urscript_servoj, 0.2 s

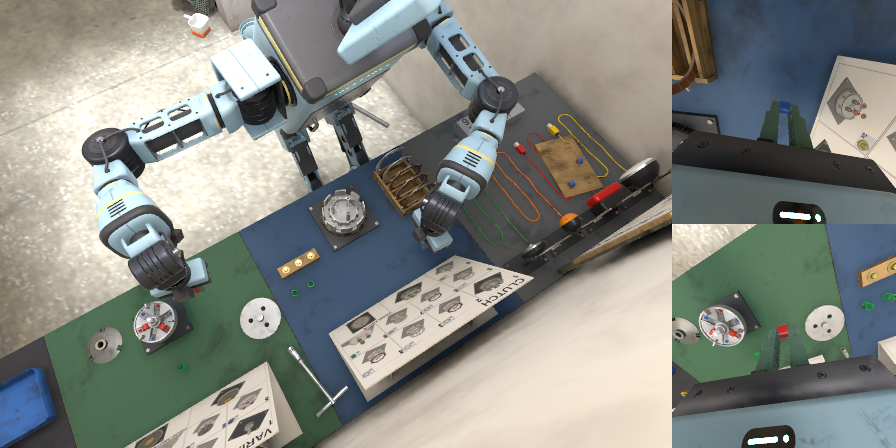R joints 114 101 -77 102 -87 99 18, 336 -603 176, -1 0 -100, 28 96 0, 14. L joints 113 0 -94 68 -94 85 -30, 540 -53 63, 2 0 -100, 99 -16 2, 14. Torso joints 395. Base. Camera 686 -441 1053, -31 21 -93, 58 82 -1
servoj([1.9821, 1.7565, -1.3373, 1.7844, -1.5181, 1.7353, 0.3157]) # right
rq_move(224) # right
servoj([1.9775, -0.0057, -1.6332, 1.1895, -1.6366, 1.4816, -0.5319]) # left
rq_move(224) # left
set_torso([0.395])
set_base([0.000, 0.000, 0.0000])

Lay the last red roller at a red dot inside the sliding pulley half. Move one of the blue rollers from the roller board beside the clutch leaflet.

servoj([1.9484, 1.7945, -1.3241, 1.6524, -1.5379, 1.7249, 0.3105]) # right
rq_move(255) # right
servoj([1.9776, -0.0035, -1.6331, 1.1913, -1.6364, 1.4816, -0.5305]) # left
rq_move(255) # left
set_base([0.000, 0.000, -0.0001])
